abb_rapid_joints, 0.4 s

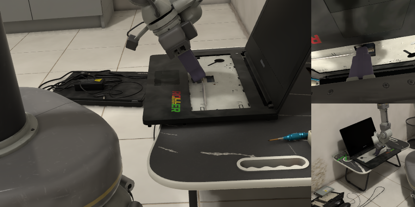R joints 18 114 2 71 25 -33 1, 418 -162 288, 33 -33 -88, 70 72 0, 0. Torso joints 18. Camera -205 -741 636, 58 68 -44, 73 -68 -8
MoveAbsJ [17.9,113.6,2.0,71.4,25.0,-33.3,0.7], vmax, fine, tool0;
g_MoveTo 0.0;
Set_torso [17.8];

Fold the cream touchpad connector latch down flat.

MoveAbsJ [18.3,104.3,3.0,86.5,23.2,-39.1,3.1], vmax, fine, tool0;
g_MoveTo 38.8;
